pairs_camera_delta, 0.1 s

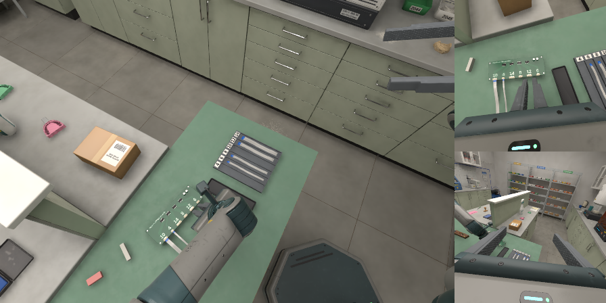R 326 -184 477, -94 -8 34, 23 -86 45, 128. L -86 180 745, -41 16 90, 60 -70 39, 13. Camera 816, 3 -47 -88

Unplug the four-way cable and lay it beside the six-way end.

R: position x=+0 y=+0 z=+0 | L: position x=-33 y=+47 z=-26 rotation rx=-0.4 ry=+1.3 rz=+1.0
